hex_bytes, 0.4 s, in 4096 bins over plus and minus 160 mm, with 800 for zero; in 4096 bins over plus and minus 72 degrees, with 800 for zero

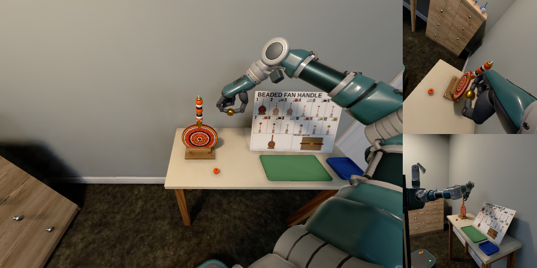R 109 290 438, 0 100 0, -99 0 11, 11, tips 18 29 106, 17 64 108, 7 45 63, -10 43 56, -22 42 51. Base. Head -25 42. Camera 554, 0 67 74, 100 0 0

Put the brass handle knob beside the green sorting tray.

852604A377F97F79C7FFF800800800800800800800800800800800800800800800800800800800800
